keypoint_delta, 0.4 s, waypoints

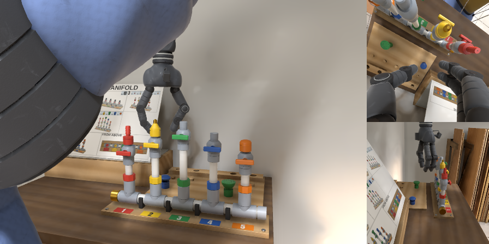R -64 123 821, -4 100 -2, -99 -4 -15, 49, tips 0 -36 176, 15 35 178, -15 35 178. Camera 1168, 0 14 99, 100 1 0

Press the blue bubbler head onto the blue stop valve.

R503638559505501501496501504t500500500i500500500m500500500
